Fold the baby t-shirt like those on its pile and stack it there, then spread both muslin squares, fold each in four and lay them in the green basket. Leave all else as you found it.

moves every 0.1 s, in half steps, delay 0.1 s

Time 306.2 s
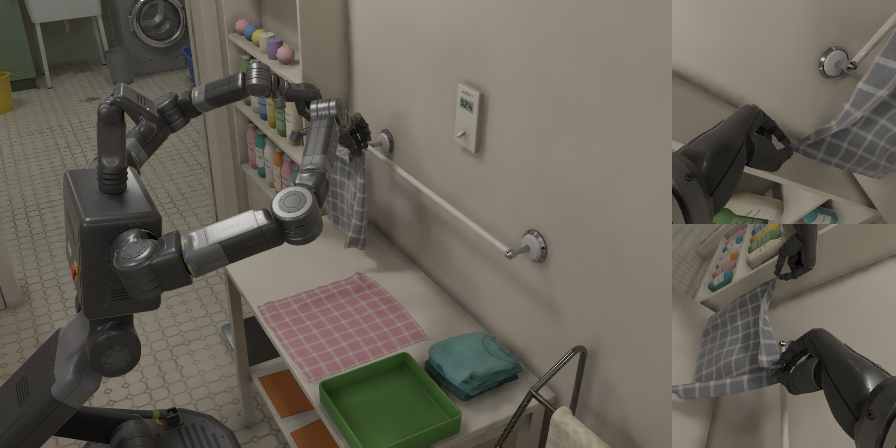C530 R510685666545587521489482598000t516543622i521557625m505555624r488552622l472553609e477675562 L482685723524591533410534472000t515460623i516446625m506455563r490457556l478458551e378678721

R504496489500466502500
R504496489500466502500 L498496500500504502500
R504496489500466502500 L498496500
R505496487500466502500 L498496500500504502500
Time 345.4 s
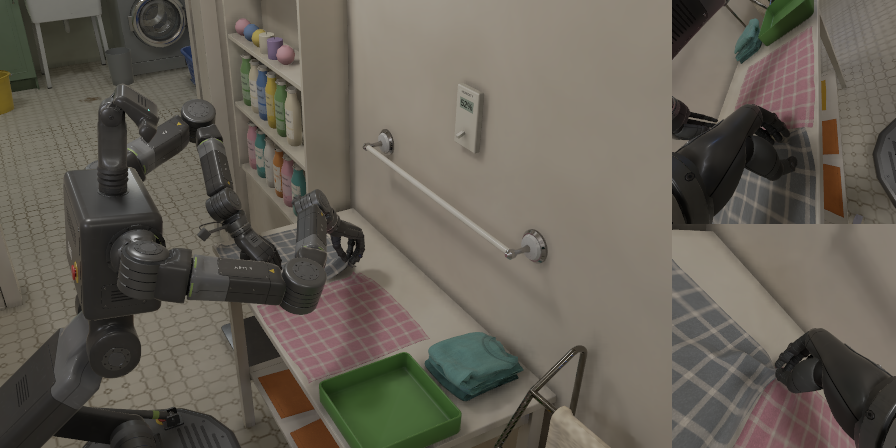C530 R502758651504600495581500559000t515543623i522557626m504554625r488549622l472551609e477716560 L444761629501600505418498558034t515477624i521429626m504429625r487428622l472427609e400679709

L498496500493532503500
L500496500496520501500
hold
hold
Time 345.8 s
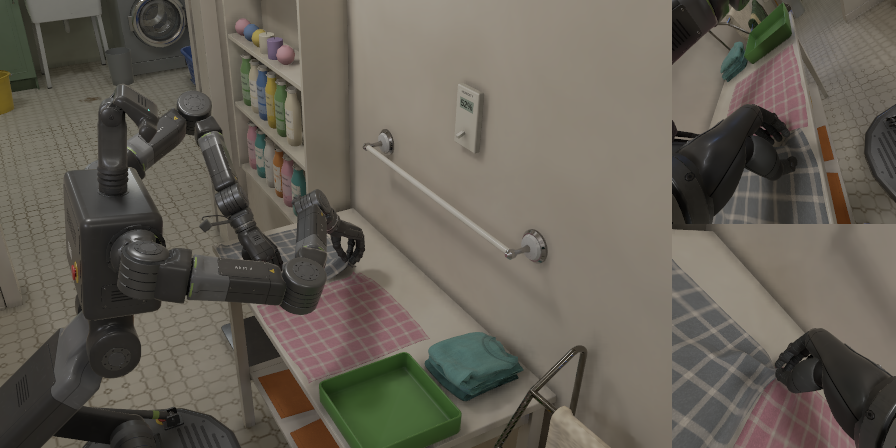C530 R502758651504600495581500559000t515543623i522557626m504554625r488549622l472551609e477716560 L444760629500600500431500572034t515477624i521429626m504428625r487428622l472427609e398673709

hold
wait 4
L495506495502500498500
L493514492503500495500m500501500
L494520491503500495500
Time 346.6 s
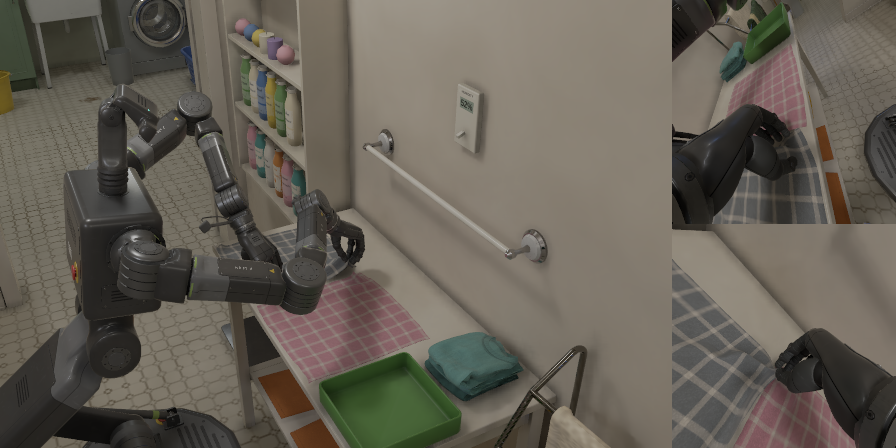C530 R502758651504600495581500559000t515543623i522557626m504554625r488549622l472551609e477716560 L443761629500600501431500572034t515477624i521429626m504428625r487428622l472427609e398674709

L495518493503500495500t500499500i500501500m500501500r500501500
L494518491505500495500
L493518492505500495500
L495514495503500496500
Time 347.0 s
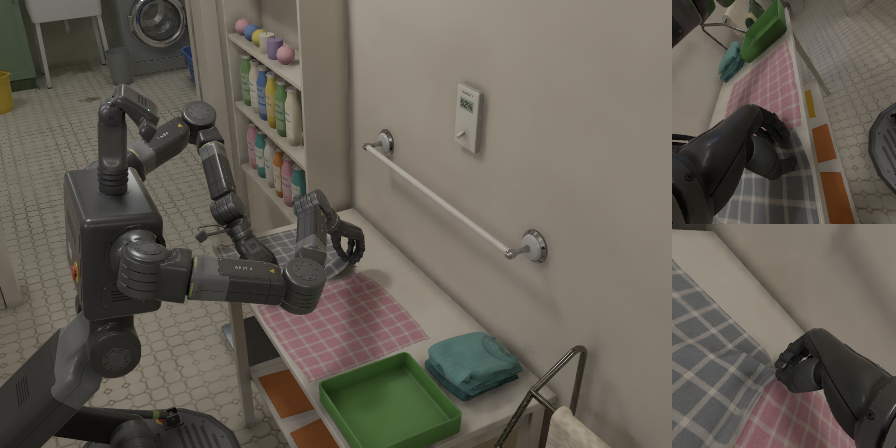C530 R502758651504600495581500559000t515543623i522557626m504554625r488549622l472551609e477716560 L443766627504600504431500572032t515477624i521430626m504430625r487429622l472427609e400681709

L498510498
L498508498
L498506498t500498500i500502500m500502500r500502500l500503500
L498504500t500496500i500504500m500501500r500507500l500507500
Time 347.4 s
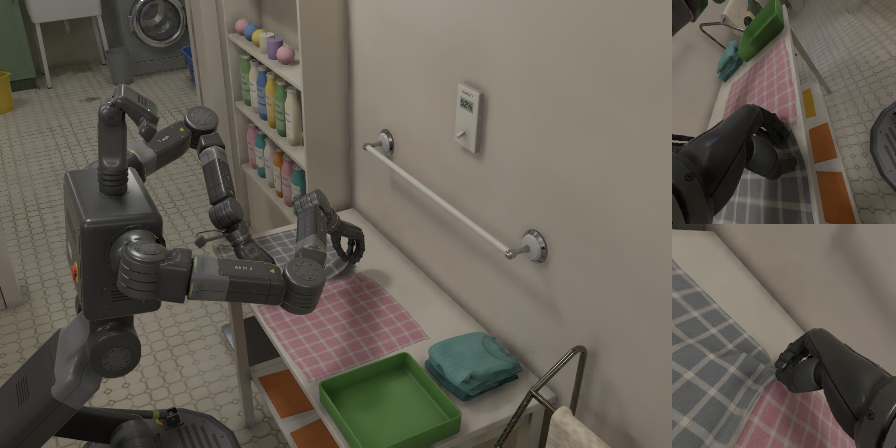C530 R502758651504600495581500559000t515543623i522557626m504554625r488549622l472551609e477716560 L443768627505600504431501572032t515477624i521430626m504430625r487429622l472427609e400685709

L498500502t500499500m500502500r500503500l500502500
L495500503t500497499i500504499r500504500l501504500
Lt501486497i499509498m500505499r500504500l501505500
L496500501t502475492i499514496m500507498
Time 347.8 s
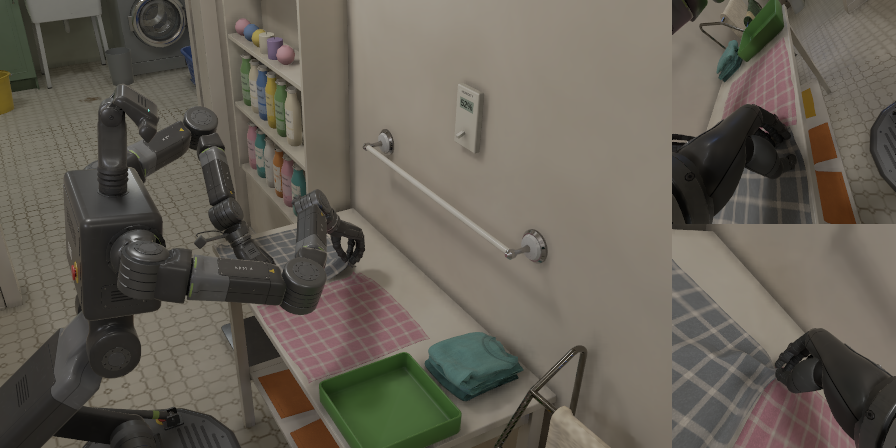C530 R502758651504600495581500559000t515543623i522557626m504554625r488549622l472551609e477716560 L442768627505600504431501572024t515473624i521435625m504432625r487435622l472432609e400685710

Lt503474490i499514495m500508497r500503500l500503500
L496498501t502482492i500511496m500507498r500504500l500503500
L496498501t502486494m500505499l500503500
L495498503t502486494i500511497r500503500l500503500
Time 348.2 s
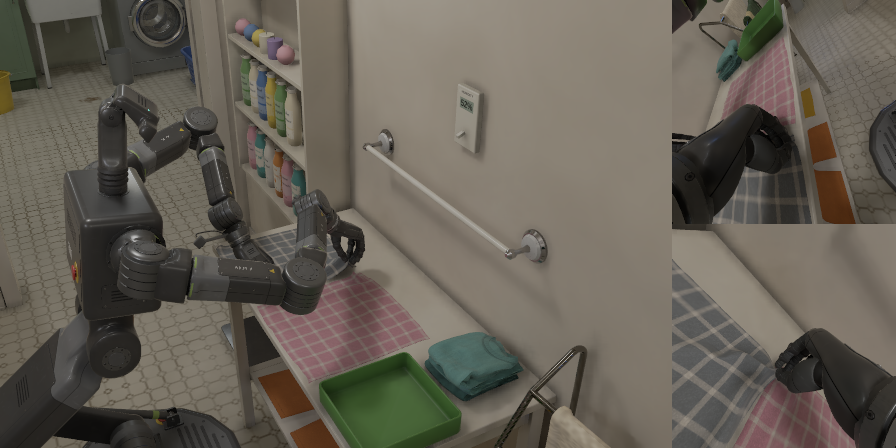C530 R502758651504600495581500559000t515543623i522557626m504554625r488549622l472551609e477716560 L442769628505600504431501572000t516456619i521443623m504441622r487440622l473438609e399686710

Lt502485494i499512496m500503500r500503500l500503500
L498498502t502484493i499514496m500504500r500503500l500503500
L498498502i499514495r500503500l500503500
L496500501t502483492i499516494m500504499r500503500l500503500
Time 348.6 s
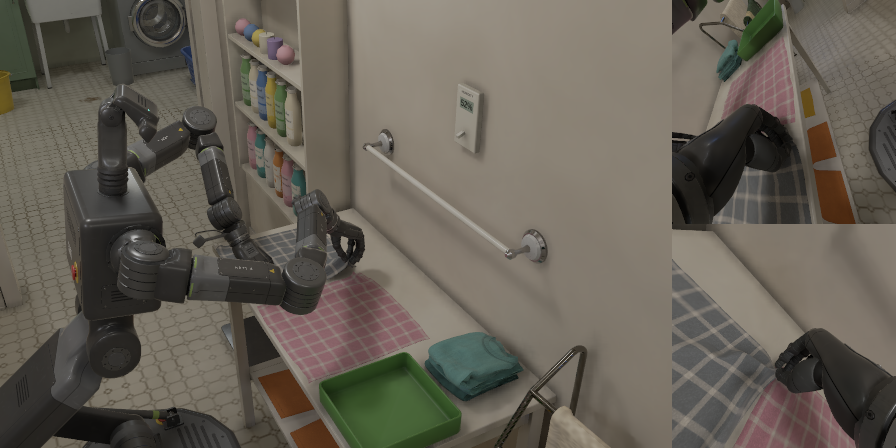C530 R502758651504600495581500559000t515543623i522557626m504554625r488549622l472551609e477716560 L441768628505600504431501572000t516455620i521443625m504444623r487444622l472442609e399685711

L496500501t503482492m501504499r500503500l500503500e500494498
hold
Lt503482491i498517494m500505498r500502499l500502500
Lt503482491
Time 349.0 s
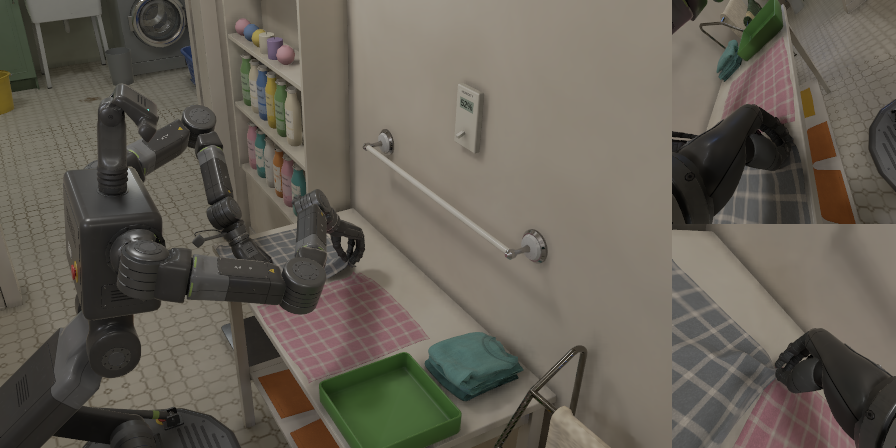C530 R502758651504600495581500559000t515543623i522557626m504554625r488549622l472551609e477716560 L441768629505600504431501572000t516454621i521443625m505445624r487447622l472445609e399684711

Li499518493r500502500
Lt504480490m501506498l500501500
Li500518493
Ll500501500
Lr500501500l500501500
Lt503479490
L498496500
R500496500 L498490498
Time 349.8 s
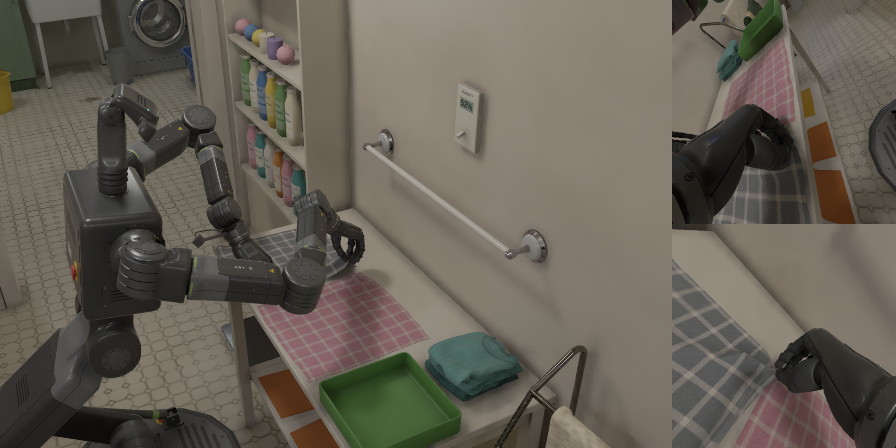C530 R502758651504600495581500559000t515543623i522557626m504554625r488549622l472551609e477716560 L441768629505600504431501572000t516454621i522444626m504445624r487450622l472447609e399684711

R502494500 L498486498i498519492m500507497l500501500
R502492502 L501480496r500501500
L501478494500498500500t503479489
R500494500 L504474491498494502500i494516493m501507497
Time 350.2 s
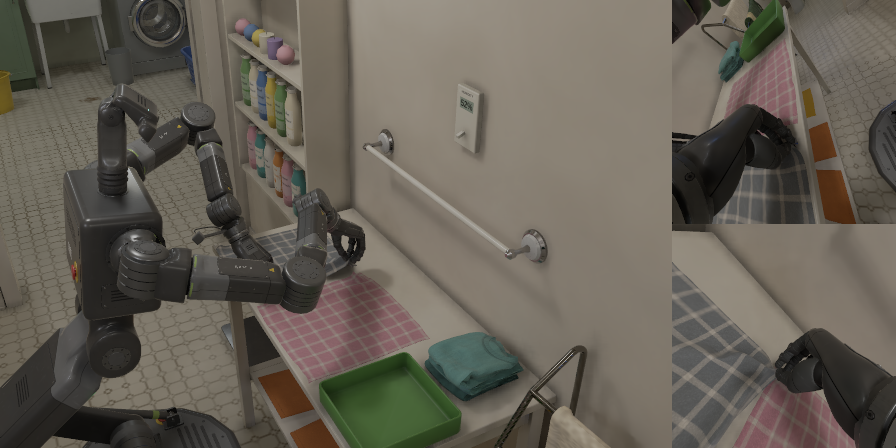C530 R503757652504600495581500559000t515543623i522557626m504554625r488549622l472551609e477716560 L441765628505600504430501572000t515453621i526447625m504446624r487450622l472448609e398682710

R502494500 L504472489495490503500l501501500
L505470487495490505500i496516493
R500496502 L504472489497490505500i500517493
R500494500 L506472489497490505500
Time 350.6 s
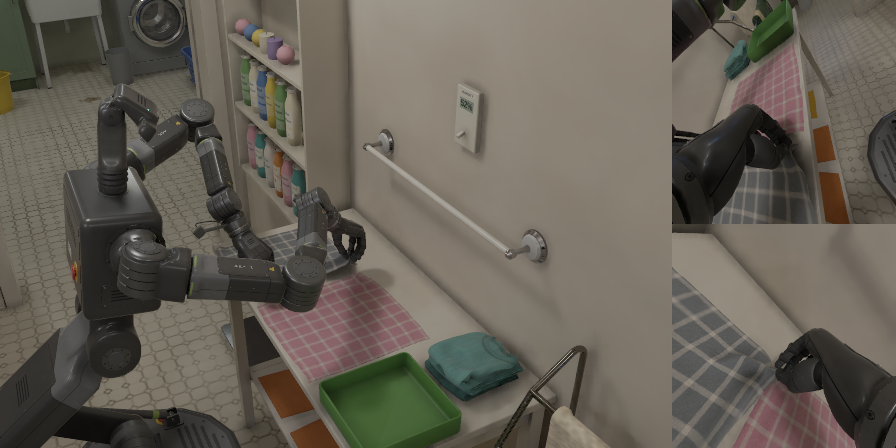C530 R503757652504600495581500559000t515543623i522557626m504554625r488549622l472551609e477715561 L442760626502600502426500567000t513452621i519446625m504446624r487451622l473449609e399679709

R500494500 L506476491497492504500r500501500
Li502518492
hold
L498498498
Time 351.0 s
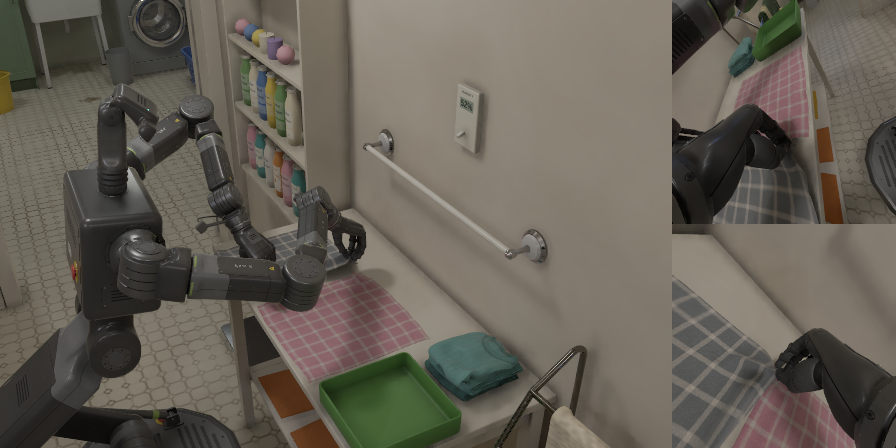C530 R503756652504600495581500559000t515543623i522557626m504554625r488549622l472551609e477715561 L443757625500600500423500564000t512452621i518446626m504446624r487451622l473449609e399676708

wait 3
R500498498498500498500 L498500500498500500500
R498502500491502492500 L498504500490502490500
R498508500482502488500 L496508499482506480500
R496510501477502485500 L494512499477506475500
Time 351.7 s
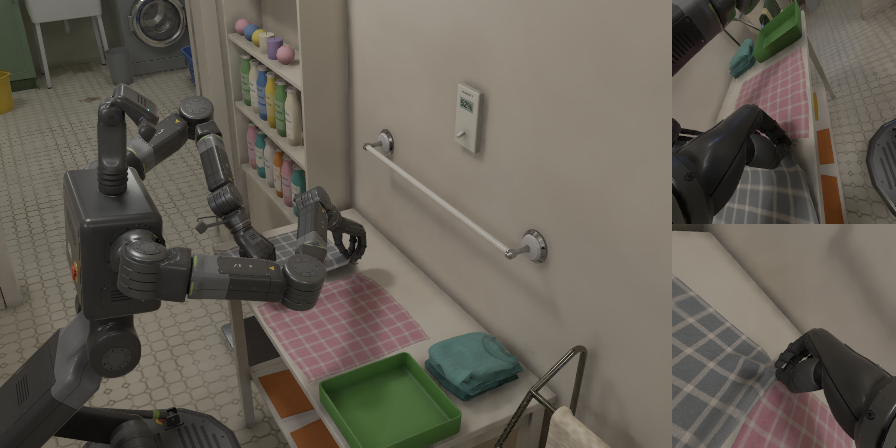C530 R503757652507599491581500558000t515543623i522557626m504554625r488549622l472551609e476714564 L443757624504600496424506565000t512452621i518446626m504446624r487451622l473449609e396682712

R498510502475502483500 L496512499475506472500
R498510502475504483500 L496512499475506472500
R498512500477504483500 L496512499477506475500
R496512501482502486500 L496512501482504480500
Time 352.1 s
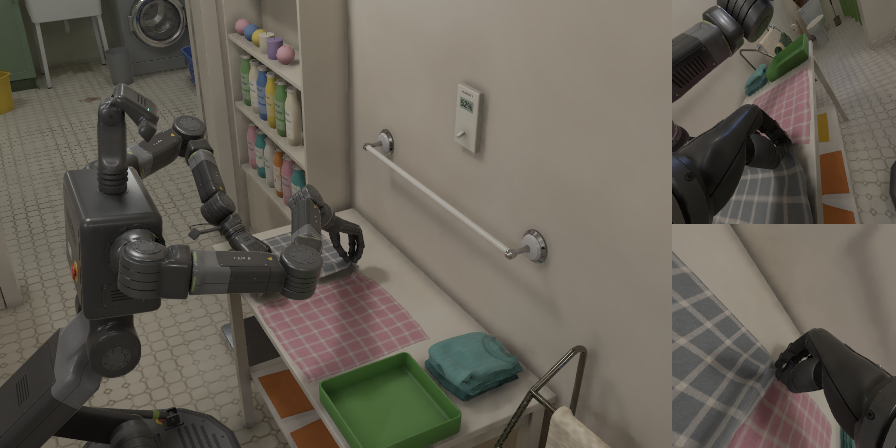C530 R504759652517595475582500557000t515543623i522557626m504554625r488549622l472551609e475713570 L443759624521596480430528565000t512452621i518446625m504446624r487451622l473449609e387697718

R497512504486502489500 L495514503487504485500
R497512504488502491500 L495514503488502487500m501508497
R495514503487502493500 L497512504490502490500
R495514503487504493500 L497512504490502490500
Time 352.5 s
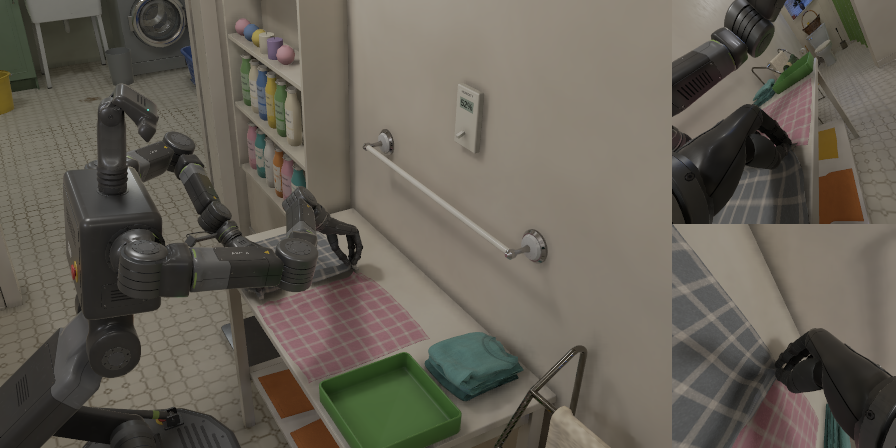C530 R503762653525590463583500555000t515543623i522557626m504554625r488549622l472551609e472713578 L443763624532589468436545563000t512453621i518446625m504446625r487451622l473449609e375711721

R495512505488502491500 L497512504490502490500
R497512505488502491500 L495512503490502490500
R497512504489502492500 L495510503490502490500
L496508501
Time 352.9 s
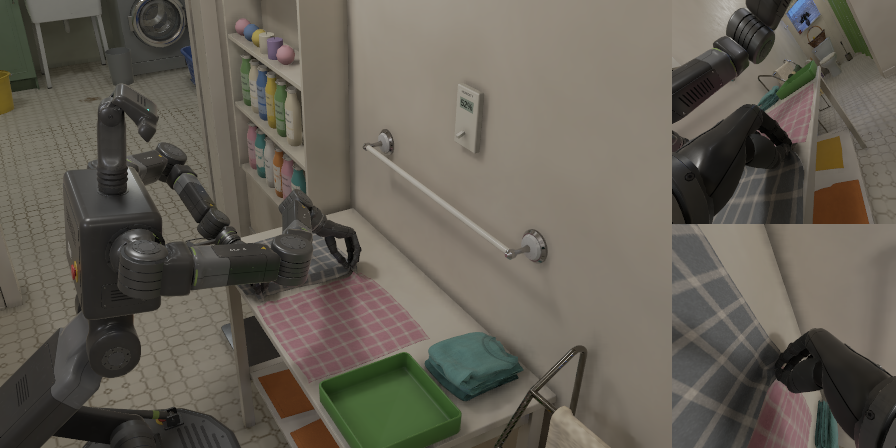C530 R503765654529584454585500553000t515543623i522557626m504554625r488549622l472551609e468714584 L443765625537584462441554560000t512453621i518446625m504446625r487451622l473449609e367720721

hold
R498498498500500500500 L500498498
hold
hold
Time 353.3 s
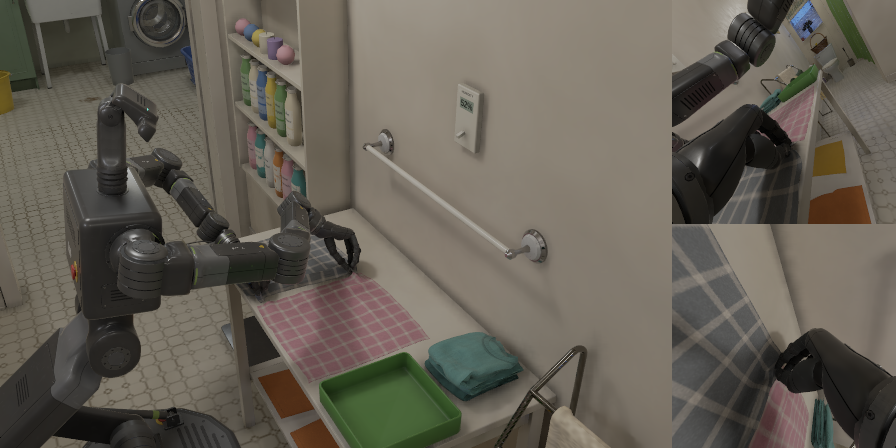C530 R503766654530583453585500553000t515543623i522557626m504554625r488549622l472551609e468714584 L442766626539583460442556560000t512453621i518446625m504446625r487451622l473449609e366721721

R507486495507498506500e511488488 L509486496503500505500
R518472493512498509500 L520474492509500508500
R524464493516498510500t501512495i499489496m501496498 L527466489512500511500
R522468494518496510500t501510496i499490496 L522468490514500511500
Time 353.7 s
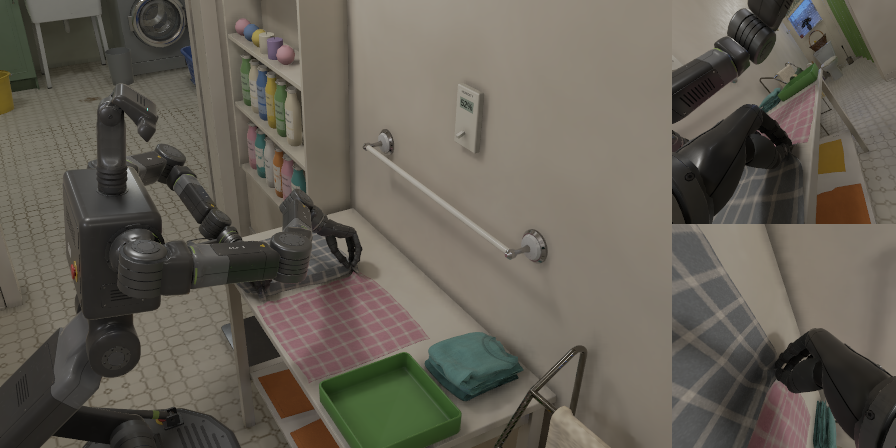C530 R505763653527586458584500554000t515543623i522557626m504554625r488549622l472551609e471712580 L445763625536586463440551561000t512453621i518446625m504445625r487451622l473449609e374712721

R519468496518496510500 L520468494512500511500e561416492
R515466497516496511500 L518466493512500511500t506480490e555414489
R512466500514498509500 L515466495512500511500
R512466500512498509500 L513466497511500508500
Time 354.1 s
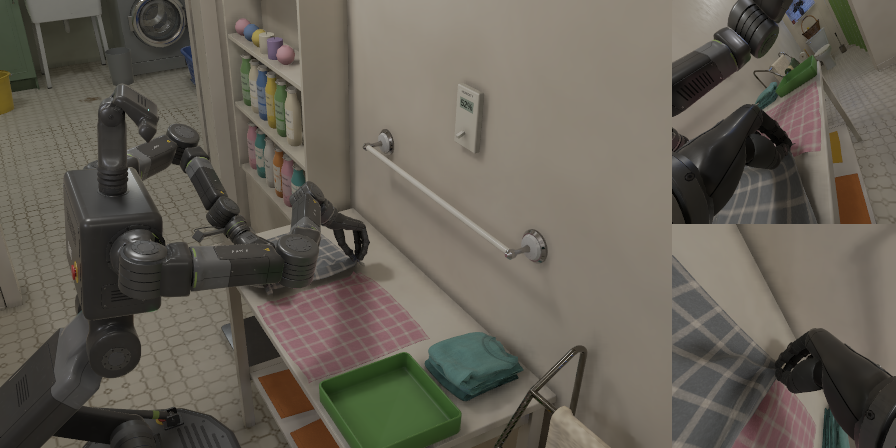C530 R508758654522592468583500556000t516543623i522556626m504554625r488549622l472551609e473710576 L449758624529591469437542565000t512452621i518447625m504445625r487451622l473449609e383700720

R510466500512498509500 L513468499509500508500l500501500
R510466500512498509500 L513468499509500508500t507480490
R508468500513498507500 L511468496511500508500
R508468500513498507500 L509466496511500508500
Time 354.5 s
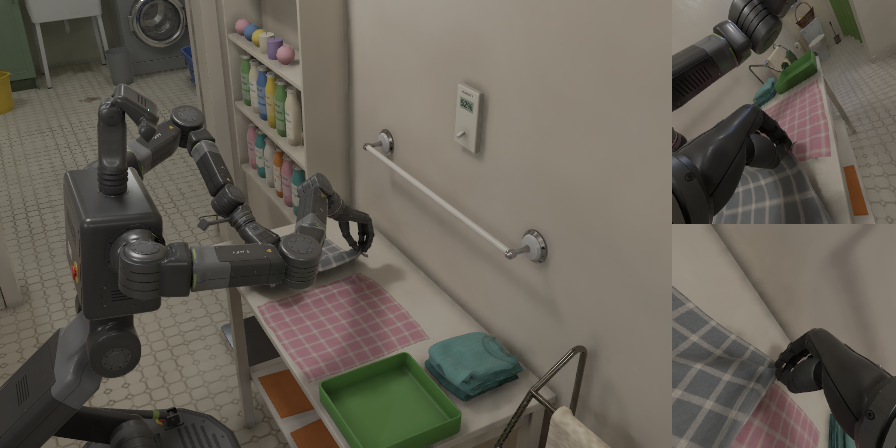C530 R511751655515596478582500557000t516543623i522556626m504554625r488549622l472551609e475708572 L452751624523594476434533568000t512452621i518446625m504445626r487451622l473450609e391680715

R506466499512498509500 L509466498509500508500
R504468499511498508500 L507468497509500508500i501518492
R502480498507498506500 L502480498
Lt506480490m501510495r500501500
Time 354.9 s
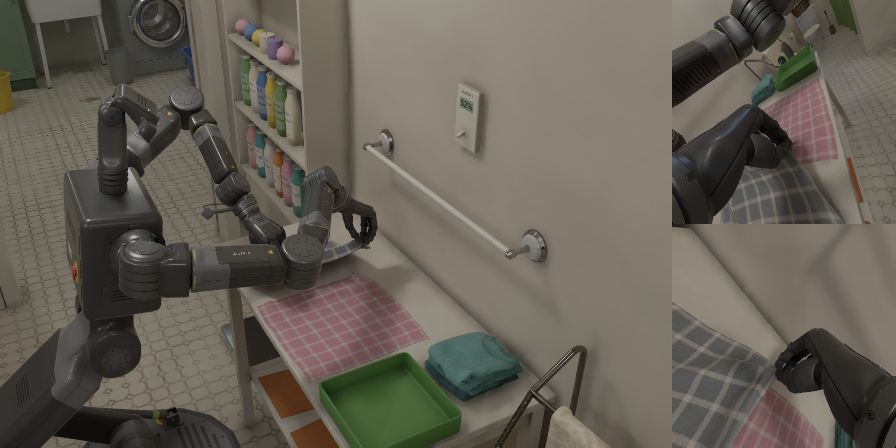C530 R512745655510598486581500559000t516543623i522556626m504554625r488549622l472551609e476707569 L453745624517597482433524570000t513451621i523448625m504444626r487451622l473450609e394666709

L498498500i496511495
R498498500
hold
hold
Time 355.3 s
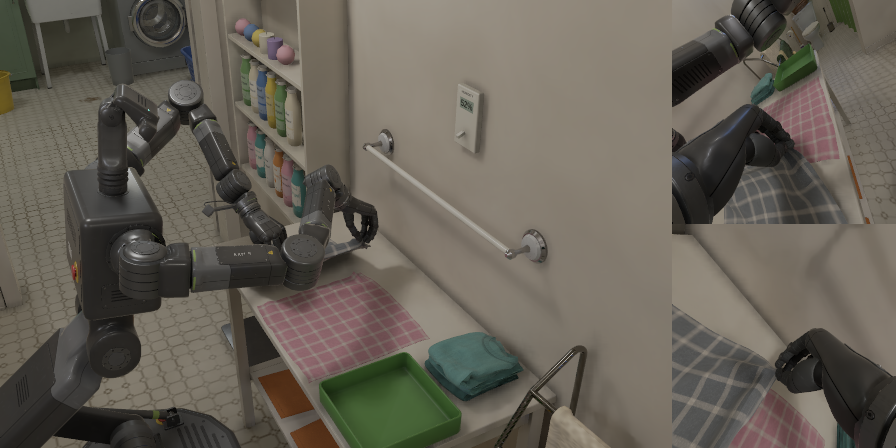C530 R512745655510599486581500559000t516543623i522556626m504554625r488549622l472551609e476707569 L453744625517597483433524570000t513448619i521453624m503444626r487452622l473450609e393666709

Li500512494
hold
hold
Li502511495m502513494
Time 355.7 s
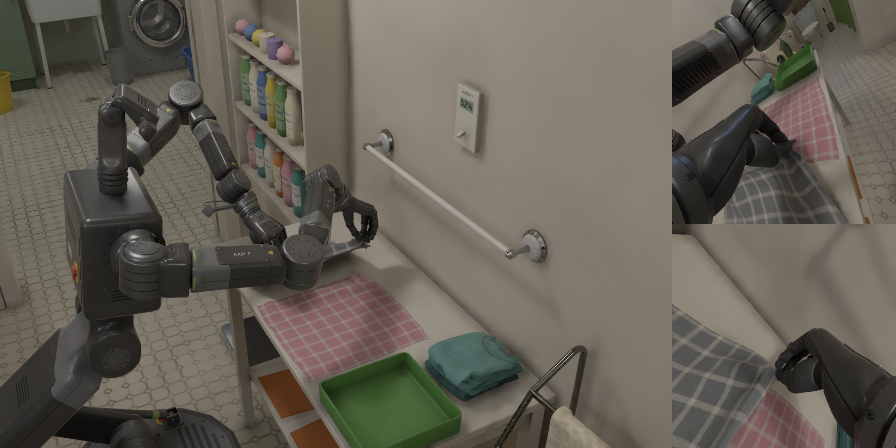C530 R512744655510599486581500559000t516543623i522556626m504554625r488549622l472551609e476707569 L453744624517597483433524570000t509448619i518453623m503441627r487452622l473450609e394666709

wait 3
Lm501514493
hold
L498498498
R504496489e504494491 L504498491502500502500
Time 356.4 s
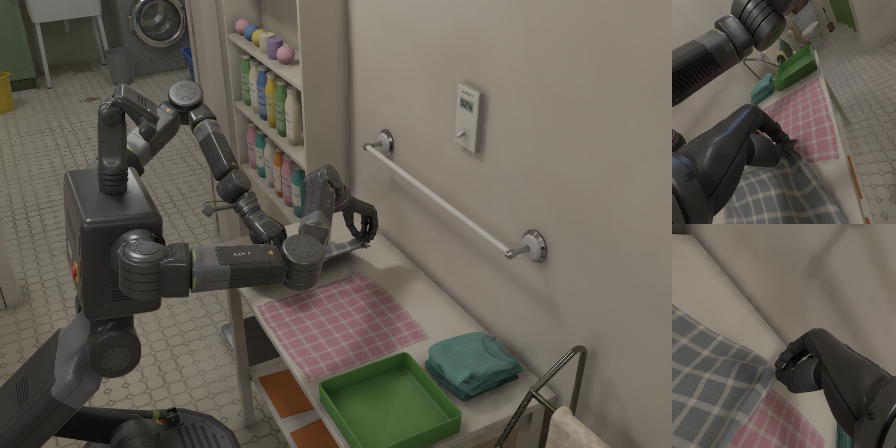C530 R512744655510599486581500559000t516543623i522556626m504554625r488549622l472551609e476707569 L453744625517597483433524570000t511448619i520455623m504441628r487452622l473450609e393666709

R511496478502500500500e507496477 L508498483504500503500
R517496469504500501500e508500469 L510496480505500503500
R517498467504500503500 L511496478505500503500
R517496469504500503500 L511496478503500505500
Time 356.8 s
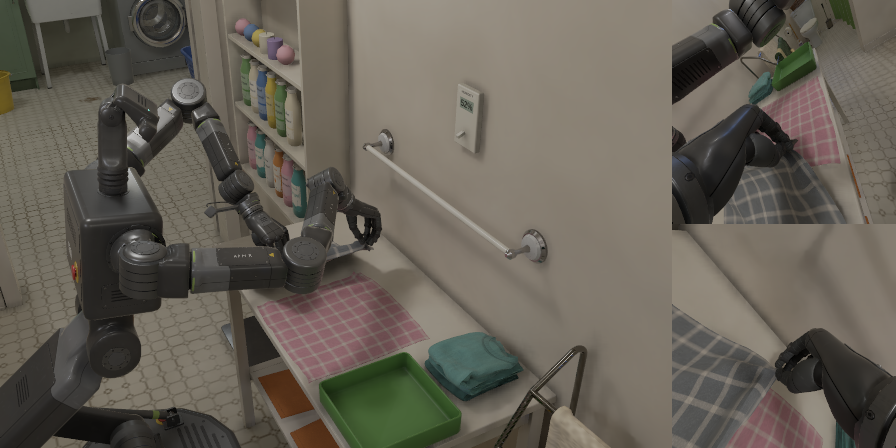C530 R515744651509599488581500559000t516543623i522556626m504554625r488549622l472551609e478706565 L455744622515598485432521570000t511448619i520455623m504441628r487452622l473450609e397663705

R514496470504500503500 L510496480503500505500
R515496468504500503500 L512496480504500503500
R517496469504500503500 L510496480505500503500
R517496469 L510496480
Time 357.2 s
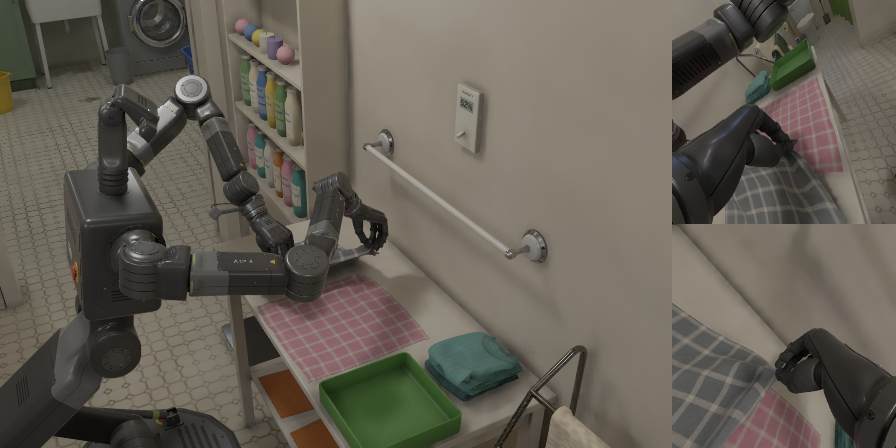C530 R519744644507599490581500559000t515543623i522556626m504554625r488549622l472551609e479707557 L458744617511599488431516571000t511448619i520455623m504441628r487452622l473450609e402657697

R514498470504500501500 L510496480504500503500
R510498480 L507498485
hold
R498496500
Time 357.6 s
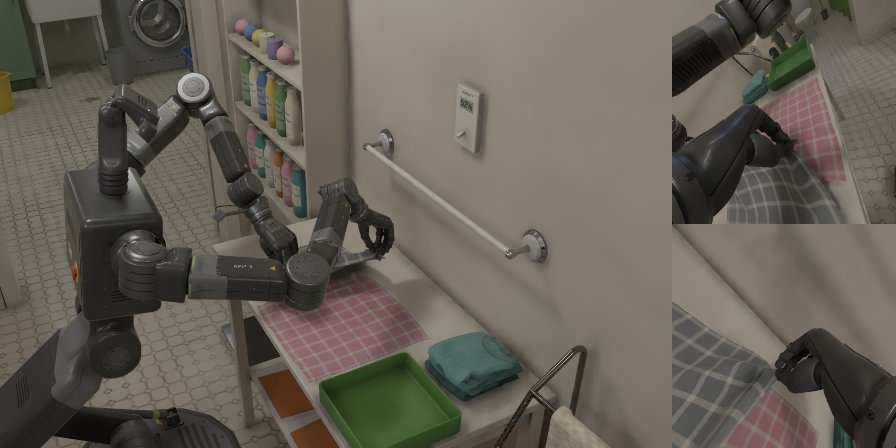C530 R521744640506599492581500559000t515543623i522556626m504554625r488549622l472551609e480708553 L460744614510599490431514571000t511448619i520455623m504441628r487451622l473450609e405655692

hold
hold
hold
hold
R485492521 L493492505
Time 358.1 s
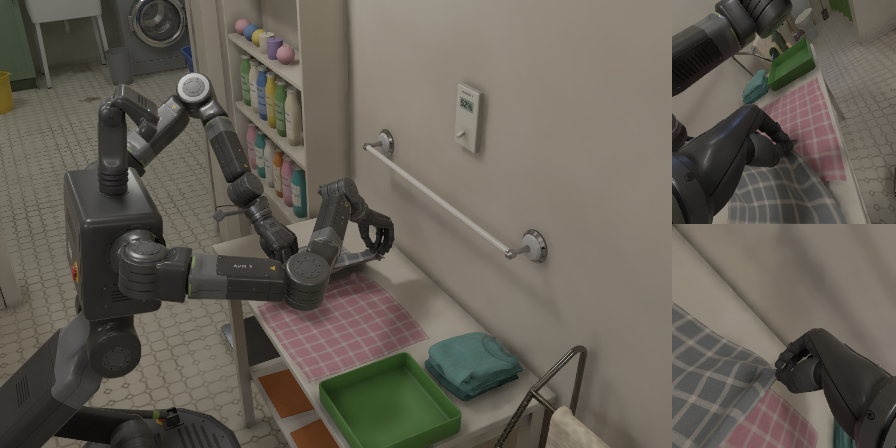C530 R521744640506599492581500559000t515543623i522556626m504554625r488549622l472551609e480708553 L459744614510599490431514571000t511448619i520455623m504441628r487451622l473450609e405655692

R473486541500500502500 L487486512500502500500
R465482552502500502500 L482484517
R466484548 L479486520500504500500
R466486544e494488540 L479486522
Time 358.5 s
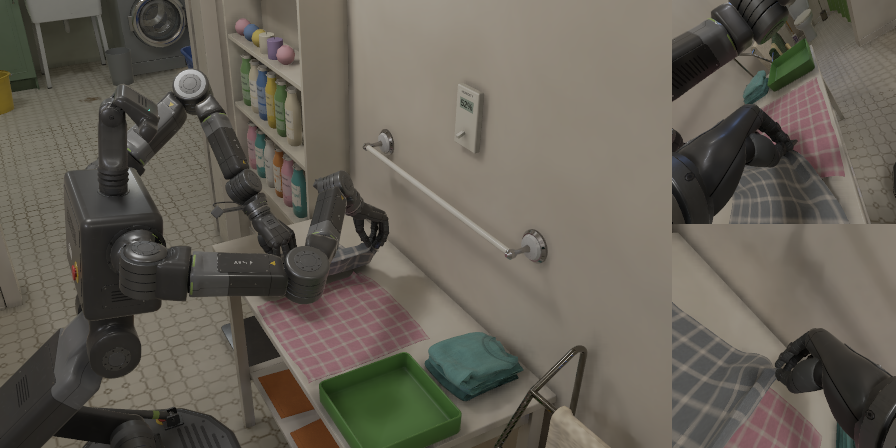C530 R517742646505600492581500559000t515543623i522556626m504554625r488549622l472551609e479707559 L458742616510599490432514572000t511448619i520455623m504441628r487452622l473450609e402652693

R469486543502500500500e492486539 L479486524502504502500
R469484541 L474486527504504503500
R467486540504498501500 L471486531504504503500
R468488538504496503500 L468490536504504503500
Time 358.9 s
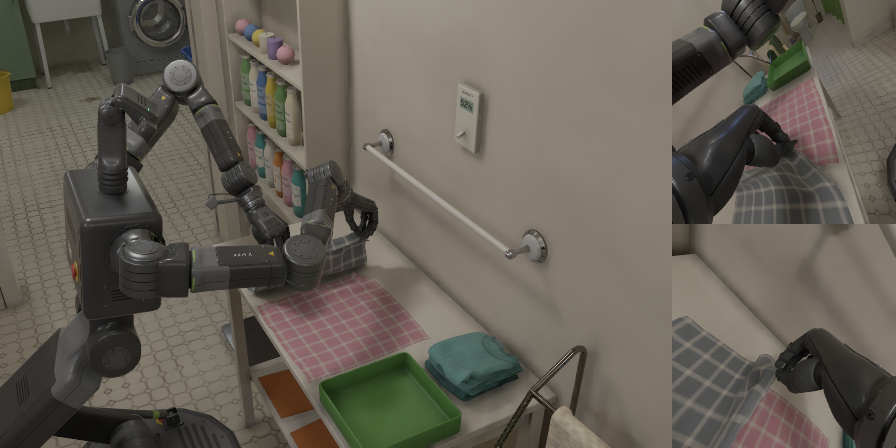C530 R511739656505600493581500559000t515543623i522556626m504554625r488549622l472551609e477705567 L453739622509599490434513574000t511448619i520455623m504441628r487452622l473450609e397644691

R470492537 L470492539504506503500
R473496533502498500500 L472496537504506503500
R473502531504498501500 L475502534504504503500e478490506
R478506526 L478508526e482510527
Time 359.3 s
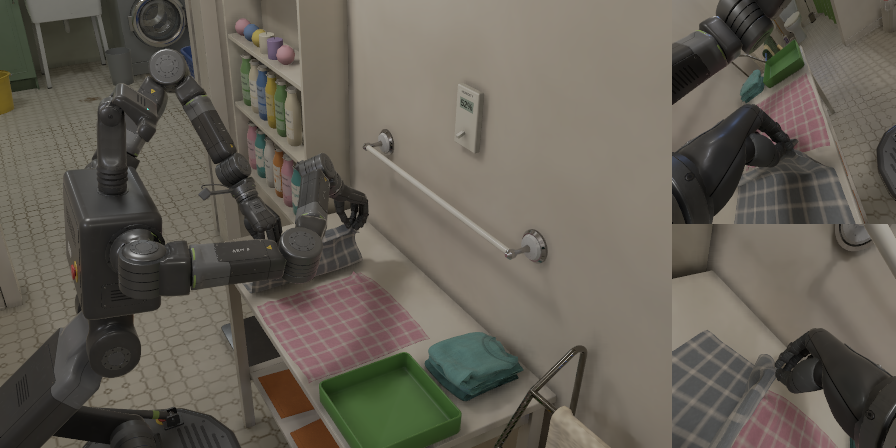C530 R504738663504600495580500560000t515543623i522556626m504554625r488549622l472551609e475705573 L447738630507599492436511576000t511448619i520455623m504441628r487452622l473450609e390636688

R483508523 L481510521502502502500e487518532
R483508521502498500500 L484508519502502502500e488516528
R484508519 L484508519504502503500e488518530
R484512519 L483512521504502503500e487522532
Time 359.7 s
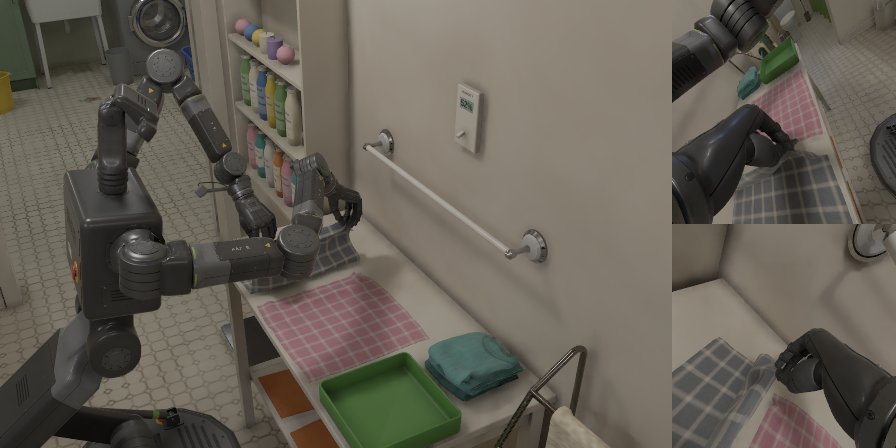C530 R500740670503600497579500561000t515543623i522556626m504554625r488549622l472551609e473706578 L443740635505600493438508578000t511448619i520455623m504441628r487452622l473450609e386640695

R483514523502500502500 L483516525e486526536
R480518527502498502500 L480520528504502501500e484532539
R480522528 L480524528504504501500e483536541
R480528527502498500500 L480528528504504503500e486542540
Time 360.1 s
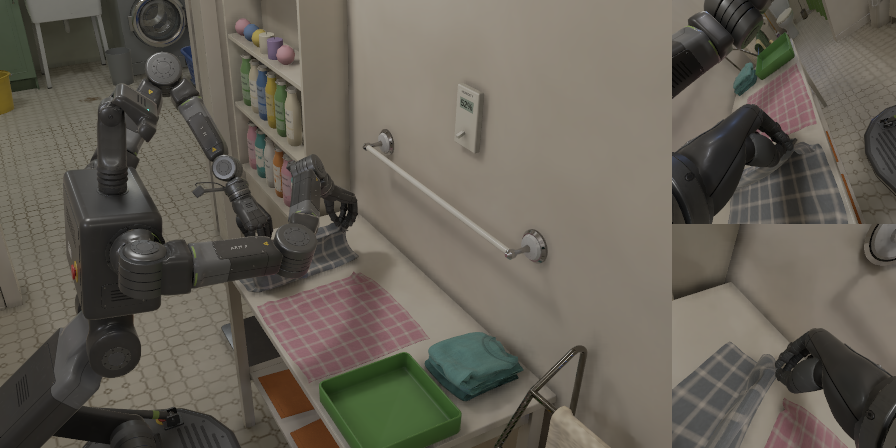C530 R497743674502600498579500562000t515543623i522556626m504554625r488549622l472551609e471707581 L440743640504600495438506579000t511448619i520455623m504441628r487452622l473450609e383644701

R482530527504498501500 L482532527504504503500e488542538
R483532523e486510520 L483532523e489540534
R483532523504498503500m500496499e488500518 L485532521504504501500e492538529
R486530520e493494515 L486530520504504503500e495534523
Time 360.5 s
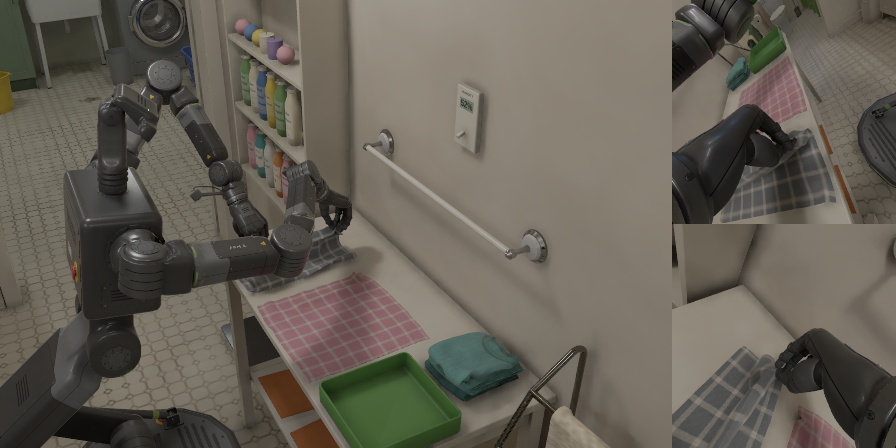C530 R493750680501600499578500563000t515543623i522556626m504554625r488549622l472551609e468710586 L436750646502600496440504580000t511448619i520455623m504441628r487452622l473450609e380652709

R489528516504498503500e496492511 L489530516505506503500e498532518
R491528512e496494509 L489530514505506503500
R494522509504498501500e494502509 L492524511
R495512505e495506505 L495514505502502500500
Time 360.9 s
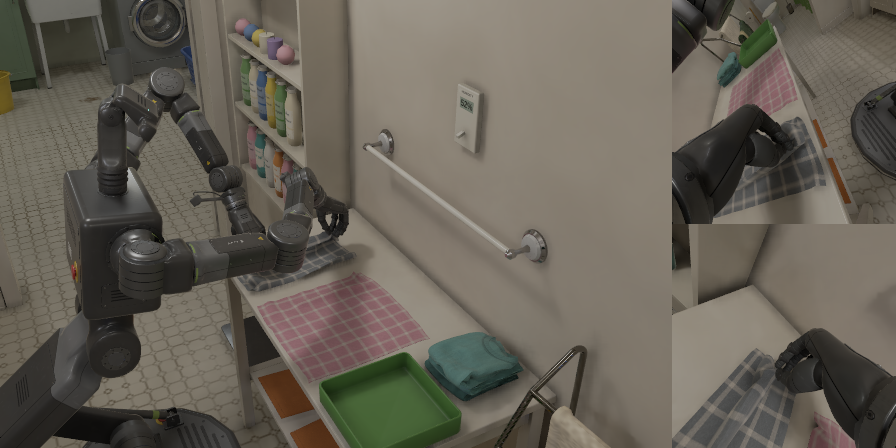C530 R491757684499600501577500564000t515543623i522556626m504553625r488549622l472551609e467709588 L434757650500600499443501582000t511448619i520455623m504441628r487452622l473450609e379658713

hold
hold
hold
hold
